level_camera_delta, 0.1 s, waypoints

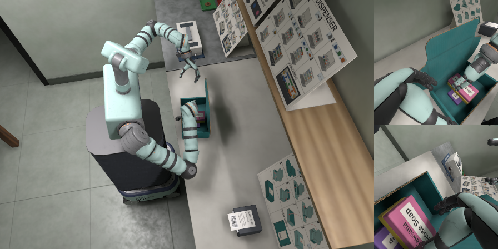R -16 1430 881, 26 97 1, -4 0 100, 72, tips 13 -3 105, 18 82 105, 3 81 105. L -50 1304 1019, -36 79 -50, -93 -30 20, 72, tips 13 3 105, 18 -82 105, 4 -81 105. Base. Camera 1526, -4 87 49, 100 4 0

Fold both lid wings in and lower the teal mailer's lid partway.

R500482500500499500501t500499500i500500500m500500500 L500500500501501499501t500500500i500501500m500500500 B500500500
